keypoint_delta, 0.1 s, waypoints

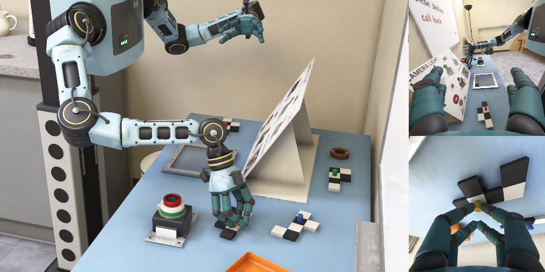R 89 734 1033, 29 90 -33, 75 0 66, 7, tips 19 -9 130, 19 14 130, -19 5 130, -19 -5 130. L 127 474 1702, -25 11 -96, -96 11 26, 112, tips 19 66 131, 19 -66 131, -19 -66 131, -19 66 131. Base. Camera 1568, 1 44 90, 100 -1 0

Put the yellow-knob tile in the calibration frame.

R499483503506499506495499497t500517491i500473486m500476484r500524484 L501500499499501501499501501
